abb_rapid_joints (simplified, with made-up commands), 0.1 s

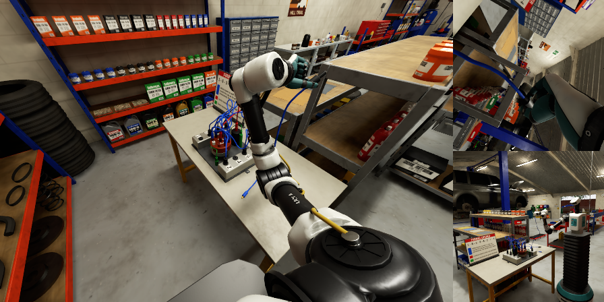R joints 47 25 109 -50 -102 -55, 369 -524 552, -41 -88 -24, 91 -42 -1, 7, tips 16 31 123, 16 61 125, 7 45 62, -10 43 56, -22 42 51. Torso joints 435. Base. Head -30 42. Camera 65 -47 725, 64 -37 -67, -50 -87 0
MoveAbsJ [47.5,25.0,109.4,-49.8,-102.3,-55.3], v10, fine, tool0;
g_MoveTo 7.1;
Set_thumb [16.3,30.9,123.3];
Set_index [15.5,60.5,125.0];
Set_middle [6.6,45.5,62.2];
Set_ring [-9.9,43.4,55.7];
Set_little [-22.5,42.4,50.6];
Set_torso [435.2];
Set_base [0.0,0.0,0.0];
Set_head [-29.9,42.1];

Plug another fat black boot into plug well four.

MoveAbsJ [56.5,20.5,106.8,-55.5,-100.2,-64.4], v400, fine, tool0;
g_MoveTo 0.0;
Set_thumb [20.3,70.6,102.4];
Set_index [24.5,20.6,101.0];
Set_middle [6.6,45.6,62.4];
Set_ring [-10.2,43.8,55.2];
Set_little [-22.2,42.4,50.7];
Set_base [0.0,0.1,0.0];
